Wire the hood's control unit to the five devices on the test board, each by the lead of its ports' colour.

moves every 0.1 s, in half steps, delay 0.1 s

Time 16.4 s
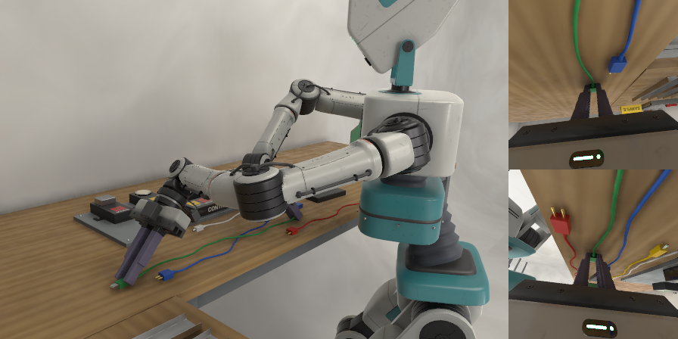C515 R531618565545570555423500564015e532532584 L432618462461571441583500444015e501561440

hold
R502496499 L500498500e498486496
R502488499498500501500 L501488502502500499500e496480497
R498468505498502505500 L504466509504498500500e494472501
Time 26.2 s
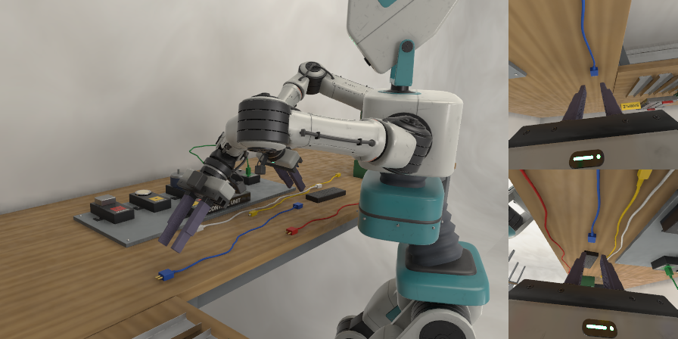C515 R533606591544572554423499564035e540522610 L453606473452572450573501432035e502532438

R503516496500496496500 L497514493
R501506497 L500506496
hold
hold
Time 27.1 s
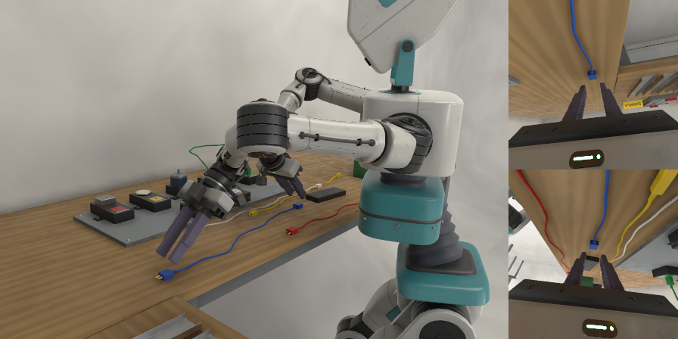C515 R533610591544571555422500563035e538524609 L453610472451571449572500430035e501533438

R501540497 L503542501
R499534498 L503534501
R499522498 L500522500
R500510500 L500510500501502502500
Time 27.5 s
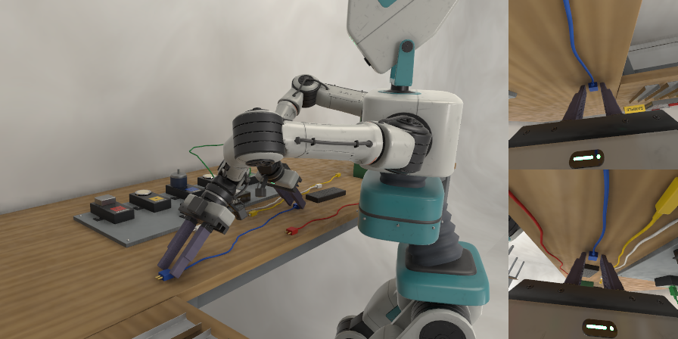C515 R533618590545571555423500563035e537530607 L453618472451571449571500430035e500537439

L500504500
hold
R500502500500500500465 L500504500499500498465
hold
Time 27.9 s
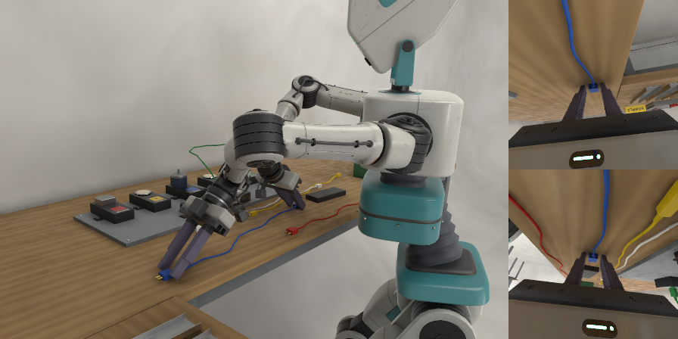C515 R533618590545571555423500563035e536530607 L453618472449570450571500429035e500538439

hold
hold
hold
hold
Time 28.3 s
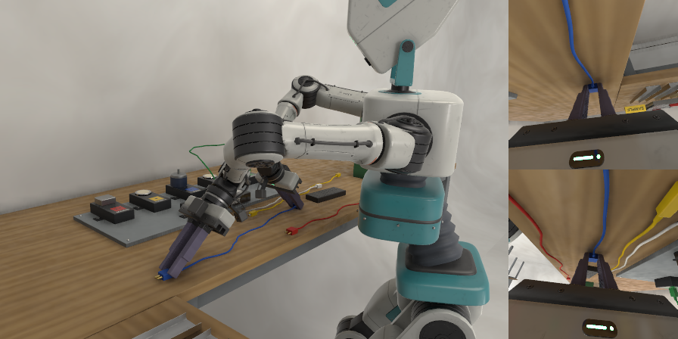C515 R533618590545571555423500563021e536530607 L453618472450570450571500429021e500538440

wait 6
R501496502 L501498497
R500486500 L502488499
R496470497499502503500 L500468504504496500500
R490456493499504507500 L501452511509492500500
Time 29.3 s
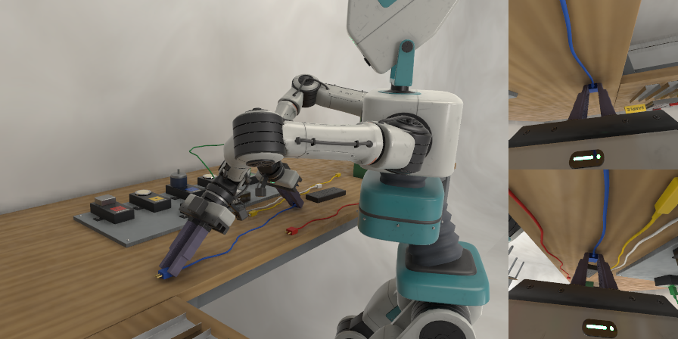C515 R533616590545571555423500563021e537529608 L453617472450571450571500429021e500537439

R482440489496508511500 L500434520513488500500
R474426486496510515500 L497418528519484502500
R467418482494514520500 L498408538524478504500
R460414477494516525500e527440505 L498406547530474504500
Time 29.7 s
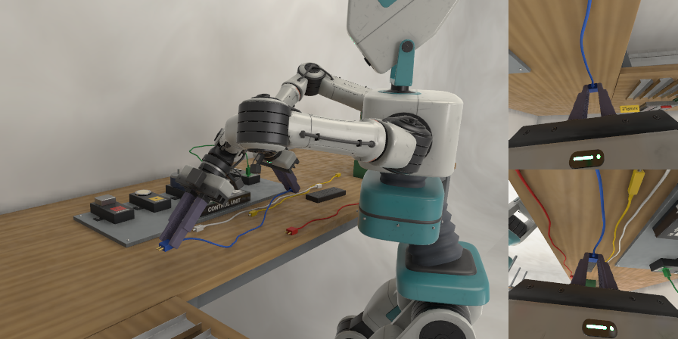C515 R528602587540577549427494569021e540521610 L453601477454576454578510438021e502531437

R452414474492518530500e529440500 L496408557536470505500
R446418470491522533500e528448498 L496416562538466506500
R441428468492524535500 L493428565539466508500
R437438465492524539500 L490440569540464510500
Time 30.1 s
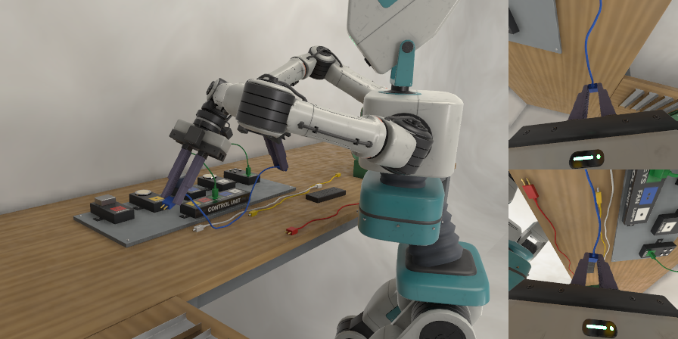C515 R516581580525589537444482581021e547506610 L452579492461586469590529468021e502523442

R437448463493526541500 L488456569542464509500e497480526
R437460465492526539500 L488470569541466507500e497488521
R444474469493522536500 L487480561536470507500
R452482474495518531500 L489488552530476508500
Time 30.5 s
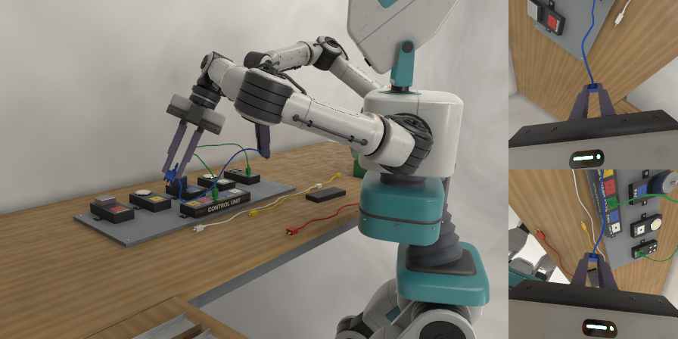C515 R502572572504596529468474591021e550500608 L449571507462591485592539503021e501521447

R466490478495512522500 L493492536520482506500
R478496486496508515500 L495498522512488503500
R489500494 L497500512508496503500
R497500499499502503500
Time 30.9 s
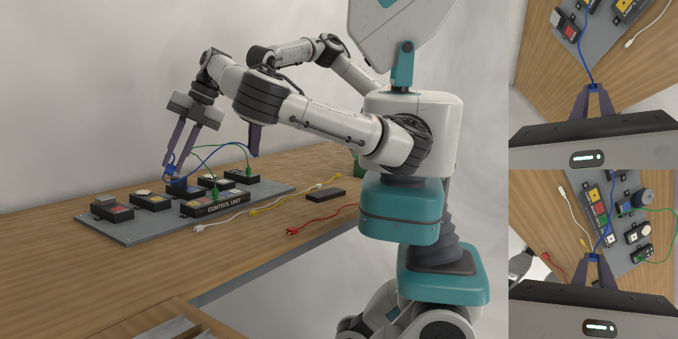C515 R497571569494596527478473594021e551499607 L448570513460591492590541517021e501521449

R500500500
hold
hold
B499500496
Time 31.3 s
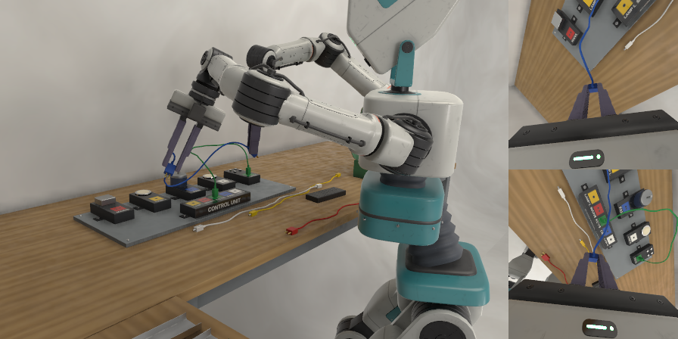C515 R497571569494596526478473594021e551498607 L448570513460591492590541517021e501521448

B499500484
B500500467
R502500504 B500500452
L500500504 B500500442
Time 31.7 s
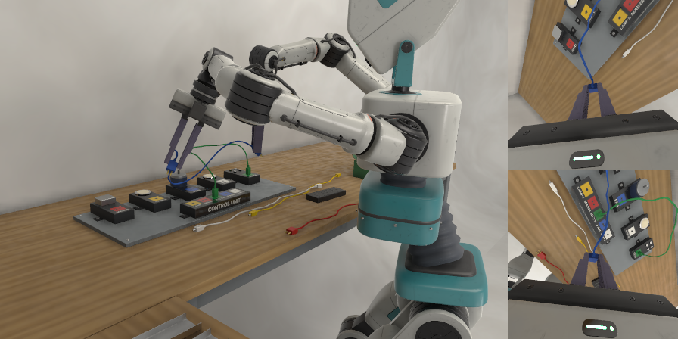C515 R502571579496596527487473595021e559498611 L448570527459591496591541508021e494521458

R501500502 B500500439
B500500443
R500500500 B500500453
B500500467
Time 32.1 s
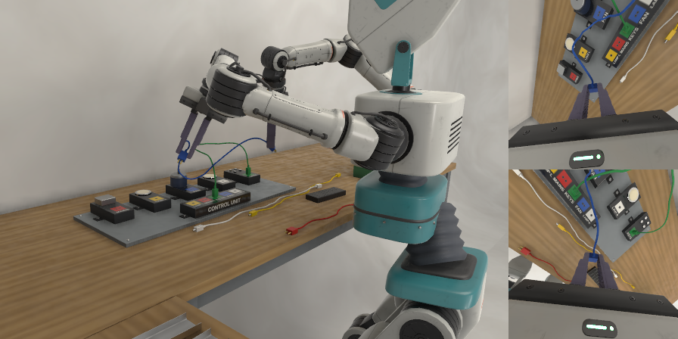C515 R512571594500596527502473596021e572498617 L451570552459591502591541494021e486521474

R499500498502500499500 L499500498 B500500484
R498500496 L498500496
hold
hold
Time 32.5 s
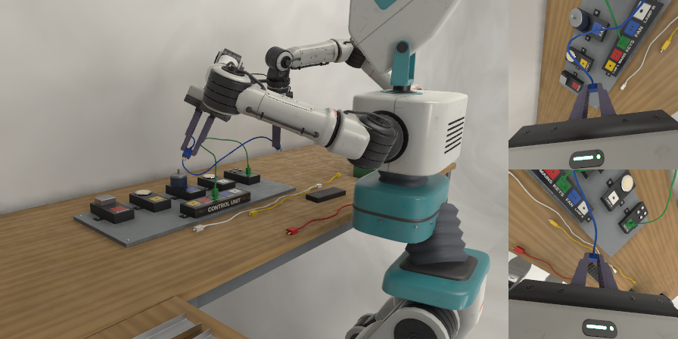C515 R515571598502596528506472596021e578498618 L452570558459591504591541490021e484521481

hold
hold
hold
hold
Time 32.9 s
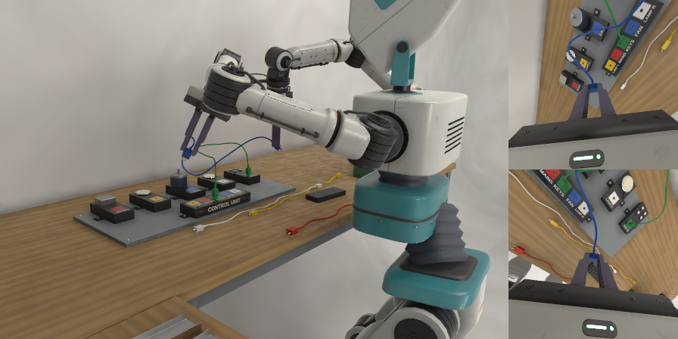C515 R515571598502596528506472596021e578498618 L452570558459591504591541490021e484521481

hold
hold
R496490502500502504500 L501488506506496499500
R491478504501506511500 L500474515513490499500
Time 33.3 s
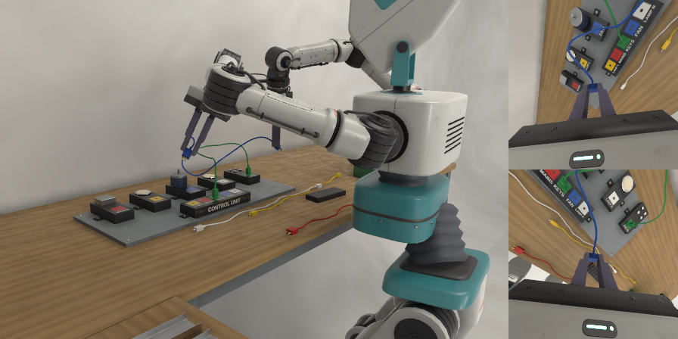C515 R514570598501596527507473596021e578498618 L452569558459591506591541492021e484521481

R485466507501512517500 L500462529521482497500
R478460510500514524500 L500456547527476496500
R470460516501518530500 L499454564535470495500
R466462522501522535500 L498460580542464496500
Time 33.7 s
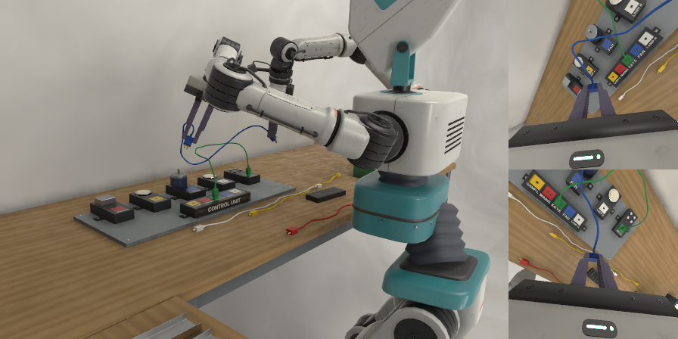C515 R510562600487595529523475594021e583494619 L452560568460590517591537517021e484519484

R464474528502524539500 L496480590545462497500
R463490530503526540500 L495502593547464496500
R466512531504526542500 L492530587544466495500
R468530530503526540500 L490556578542466496500
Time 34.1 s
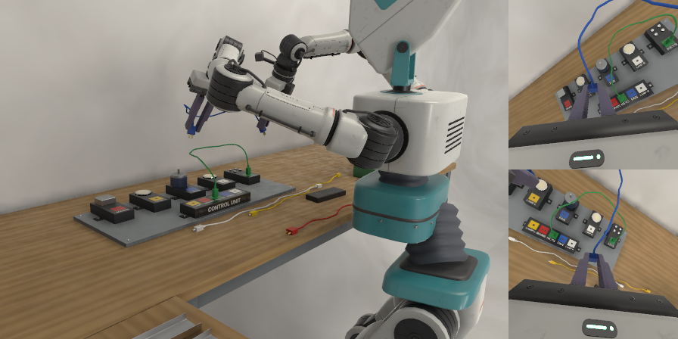C515 R503559606468588534544482588021e588492621 L451559586457584533584524548021e484520490

R471546529502522537500 L490580564537470498500
R476556524503520534500 L491594546532474498500
R482558517504516527500e483506492 L493592532526480499500
R488554512503512521500e478508490 L495580518520486500500
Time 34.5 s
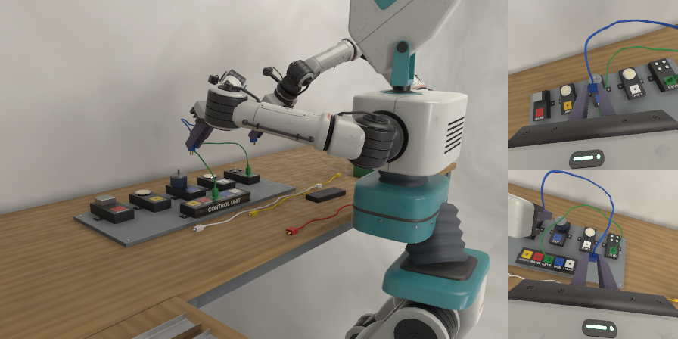C515 R497570612451576543561495579021e589493622 L449577599450575543571507570021e482531494

R493540508501508513500e482510495 L498558510513490499500
R495526504500504509500 L498536505506494499500
R499516503 L499516503
R501506502500502500500 L501506502502500499500
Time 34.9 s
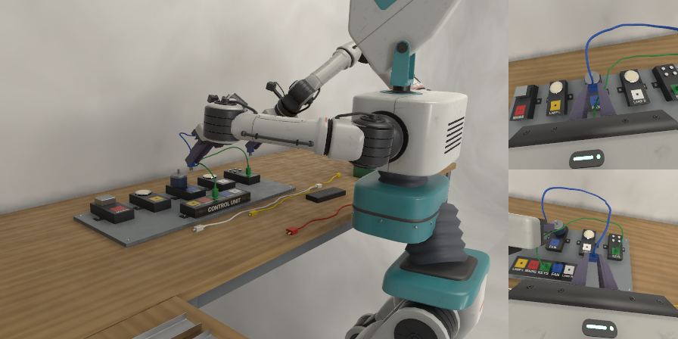C515 R495578613446571546565500576021e585494621 L448588601447572546566501575021e481539495

R500500500 L500502500
hold
R500500500
hold
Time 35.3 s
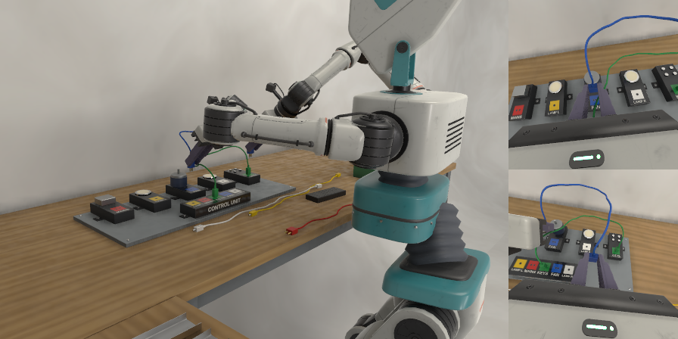C515 R495578613447571546566500575021e585495621 L448588601448571547566500575021e481540494

hold
hold
hold
hold
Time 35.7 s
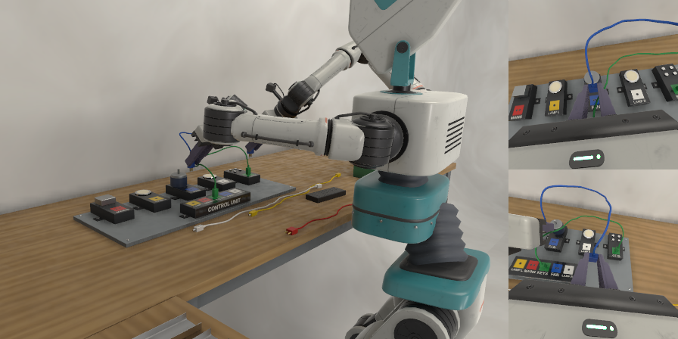C515 R495578613447571546566500575021e585495621 L448588601448571546566500575021e481540494

L501510497e500496500
L502524495
L503536492
L502544490
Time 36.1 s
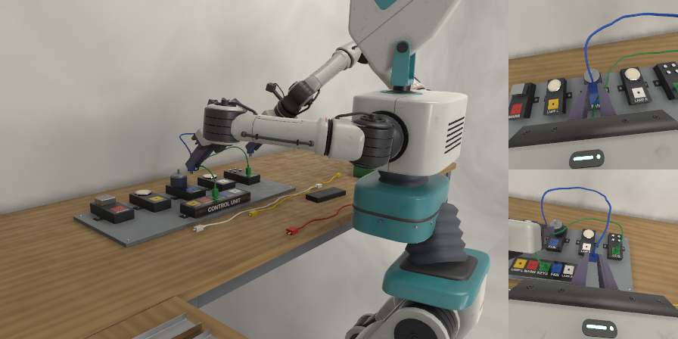C515 R495578613447571546566500575021e585495621 L448592600448571546566500575021e481540494

L501544493
L501536497
L502526499
L500516500
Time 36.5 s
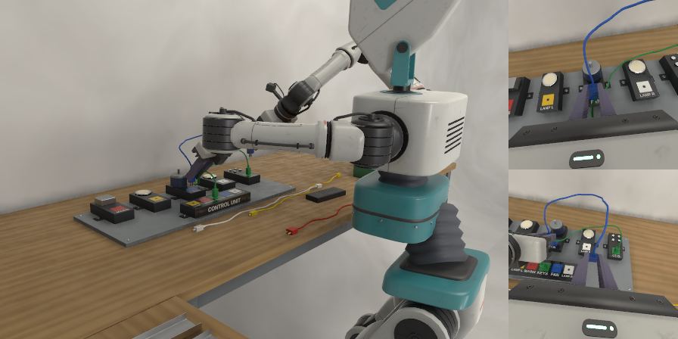C515 R495578613447571546566500575021e585495621 L448601599448571546566500575021e481545493

L500512500
L500512500
L500510500
L502508499
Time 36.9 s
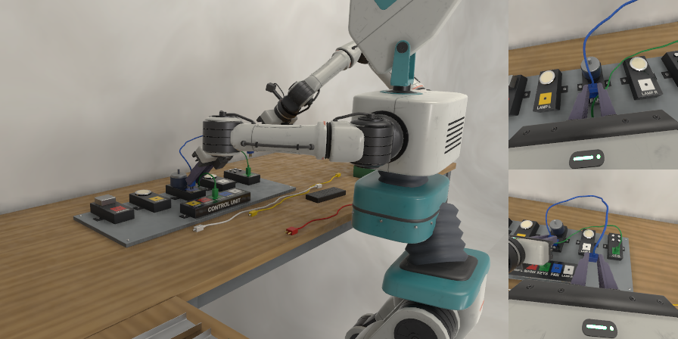C515 R495578613447571546566500575021e585495621 L449603599448571546566500575021e481546493

L501512497497500499500
L501516497
L505528496496500497500
L506538493496498495500
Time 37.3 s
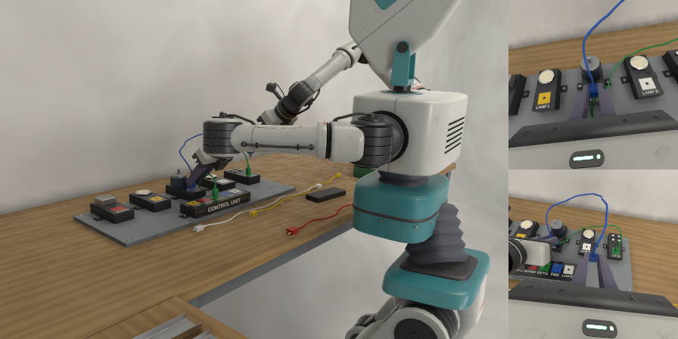C515 R495578613447571546566500575021e585495621 L449605599447571546566500575021e481547493

L507548492494500492500
L509550491491500491500
L509552491
R496504502500500500500
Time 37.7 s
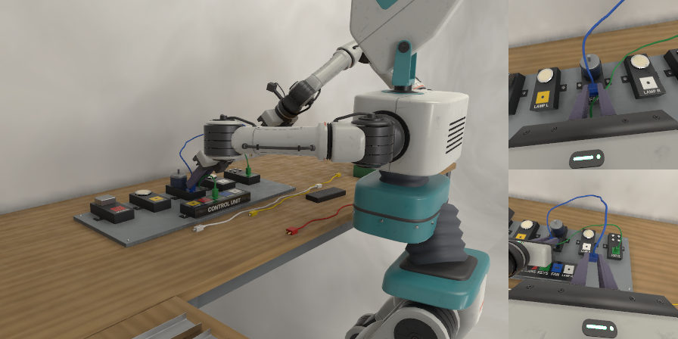C515 R496578613447571547566500575021e585495621 L449606599447571547566500575021e481549493

hold
hold
L507540492491500491500
L505526496495500494500e501498506
L504510498496500495500e501492506
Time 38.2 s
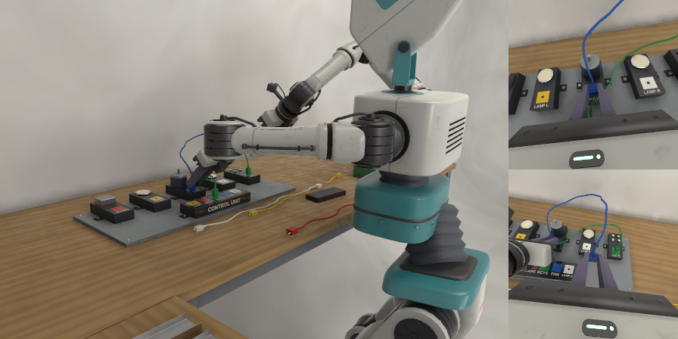C515 R496578613447571547566500575021e584495621 L449606599447571547566500575021e481549493

L500496500496500497500e500488500
L500494500
L500494500500500500500
hold
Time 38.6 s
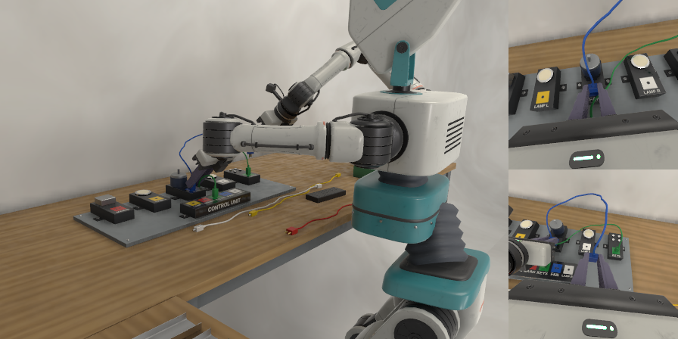C515 R495578613447571546566500575021e585495621 L449606599448572546566500575021e481547494

hold
L500494500500500500510
hold
hold
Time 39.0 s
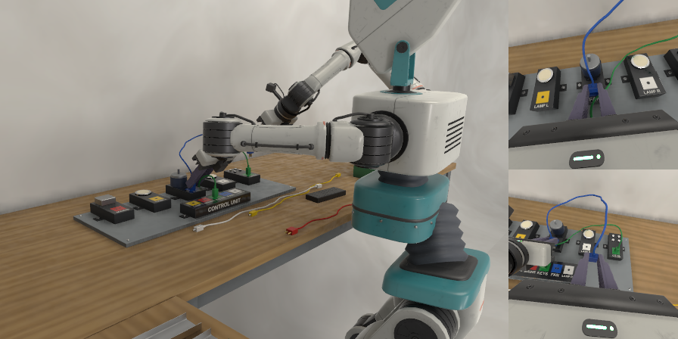C515 R495578613447571546566500575021e585495621 L448606599448572546566500575023e481547494

R500500500
L502502499
R498506501 L506492495
R496510500 L511478490
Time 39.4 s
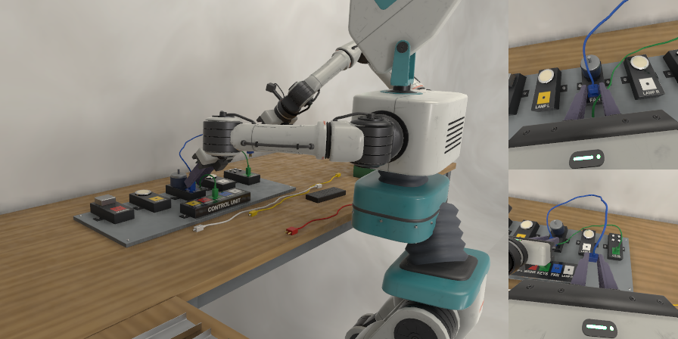C515 R495578613447571547566500575021e585495621 L449605599448572546566500575031e481546494

R489512492 L515464480
R483514483 L515452466
R475516474 L508446450
R469516466 L498446435
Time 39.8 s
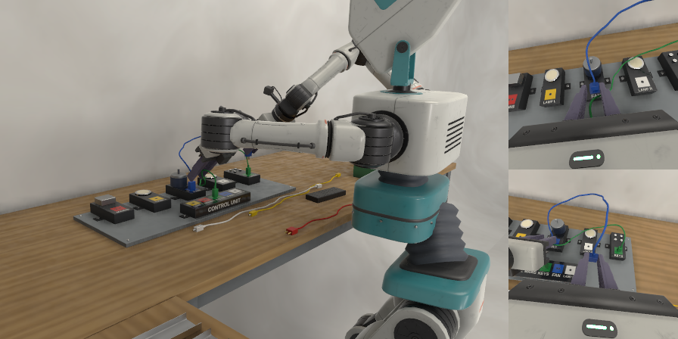C515 R493581612447571547566500575021e581497620 L452597594447572546566500575031e480543489

R461516454 L484458419
R452514445e452518449 L470472408e507486406
R451514443 L462480403e514492401
R458514447 L462484403e520498405
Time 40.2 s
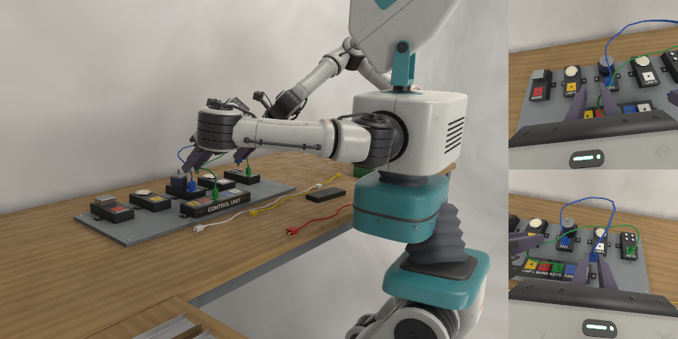C515 R484584602447571547566500575021e572501611 L448587577447572546566500575031e481539471

R466514456 L466486417e522500419
R472510463 L471486434
R478508473 L481488454
R485506483 L488492470
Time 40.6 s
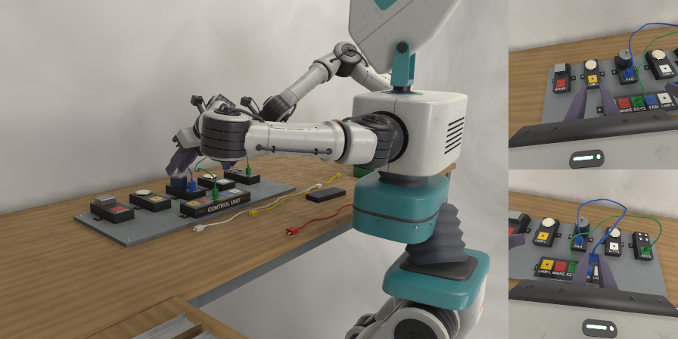C515 R476587592447571547566500575021e564505602 L441584558448572546566500575031e485539453

R491504491 L493496485
hold
L497498499
R500500500
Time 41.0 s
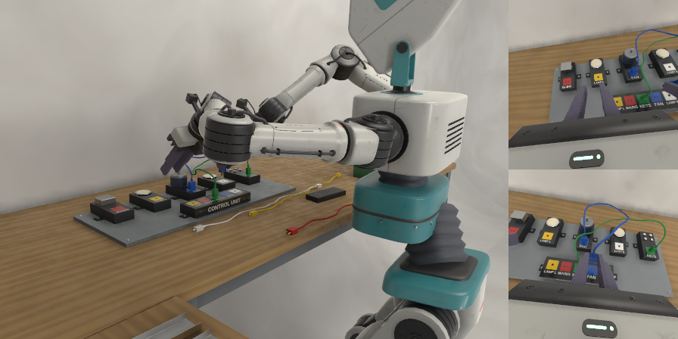C515 R474588589447571547566500575021e562507600 L439583554448572546566500575031e487539449

L500500500
hold
hold
hold
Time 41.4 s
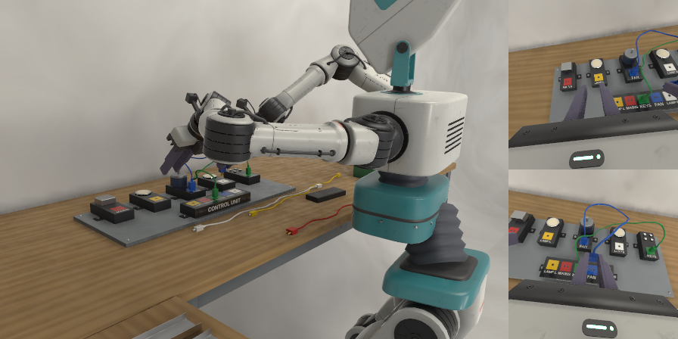C515 R474588589447571547566500575021e562507600 L439583554448572546566500575031e487539449

hold
hold
hold
hold
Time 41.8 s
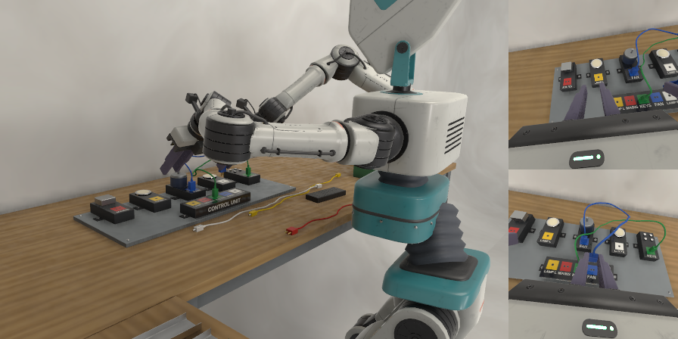C515 R474588589447571546566500575021e562507600 L439583554448572546566500575031e487539449

hold
hold
hold
hold
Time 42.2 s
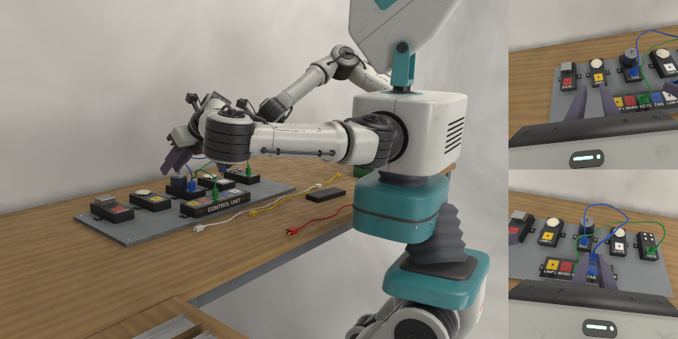C515 R474588589447571547566500575021e562507600 L439583554448572546566500575031e487539449

hold
R503510501
R507524501e493516510
R509538500e488530517
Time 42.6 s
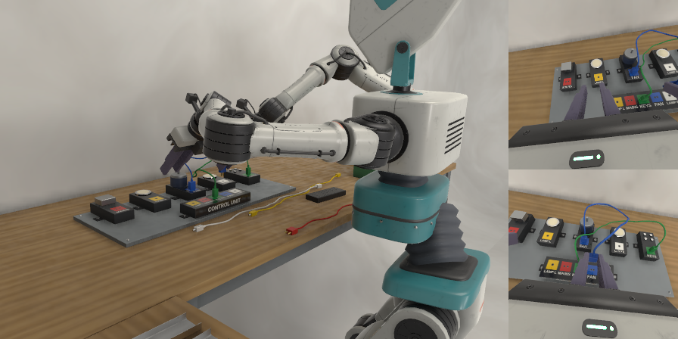C515 R474589589447571547566500575021e562507600 L439583554448572546566500575031e487539449

R510544502e488530512
R506542499e489524505
R504534498e490528507
R502524499e492528511
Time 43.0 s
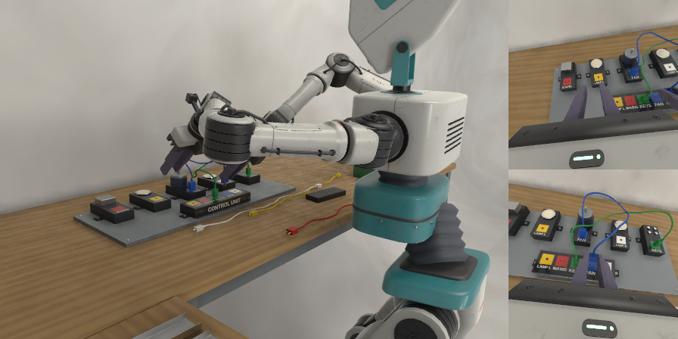C515 R476598589447571547566500575021e560513603 L439583554448572546566500575031e487539449

R501518502e493522510
R500512500e495514504
R500510500
R500510500
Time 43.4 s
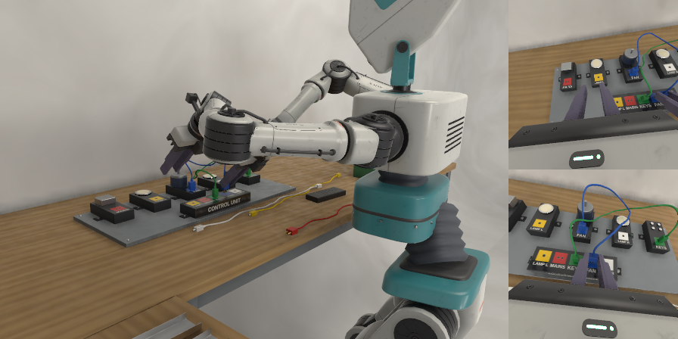C515 R476602589447571547566500575021e558518605 L439583554448572546566500575031e487539449

R502510499
R501512497499500498500
R503516496
R505524496
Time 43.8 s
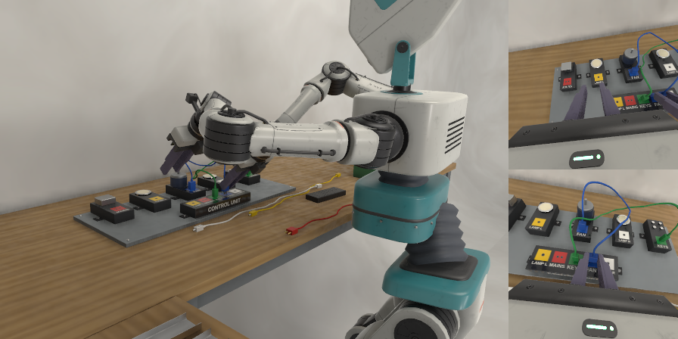C515 R476604589447571547566500575021e558519605 L439583554448572546566500575031e487539449

R506534495497500495500e494524507
R506536495495500494500e493534514
R508544494e494538516
R507544492493498490500
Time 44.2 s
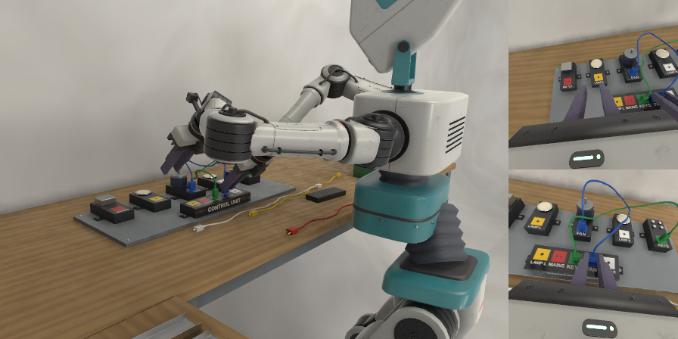C515 R476605589446569548567500575021e557524606 L439582554447572546566500575031e487539449

hold
R508536494
hold
R508534494
R506528495
R503518496495500494500
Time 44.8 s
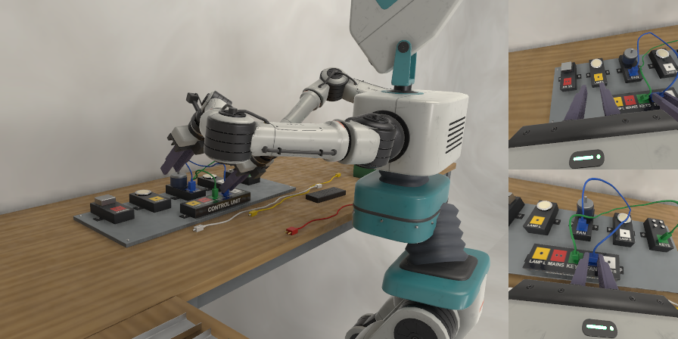C515 R476606589446569548566500575021e557524606 L439582554447572546566500575031e487539449

R502508499
R500498500498498496500
R500496500
R500496500499500498500
